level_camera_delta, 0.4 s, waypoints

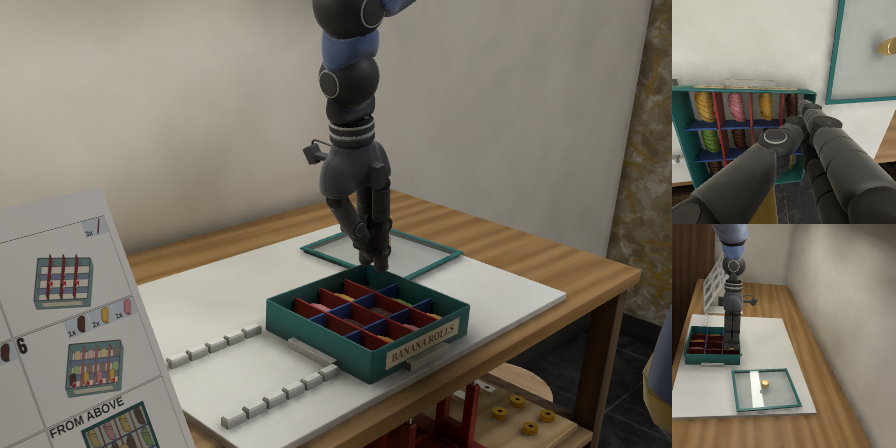R 56 441 1084, 11 98 13, 68 -18 71, 0, tips 0 27 174, 15 30 192, -15 29 192. Base. Camera 533, 2 34 94, 100 -5 0

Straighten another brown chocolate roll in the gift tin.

R500499500499500499500t500519481i500490499m500484498 B500500500
